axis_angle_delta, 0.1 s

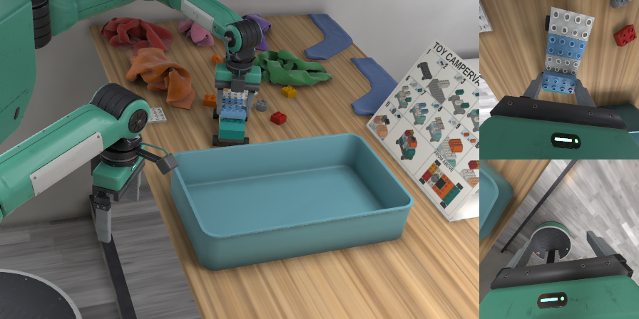R 505 -204 226, 0 0 -100, 0 -100 0, 110. L 538 435 90, -1 0 -100, 95 30 -1, 63. Base. Camera 891 -1080 1025, -17 80 -57, 96 27 10

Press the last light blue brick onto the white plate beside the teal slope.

left position: 0.0 0.2 -0.3; gripper: 5.3
base: 0.0 0.0 0.0
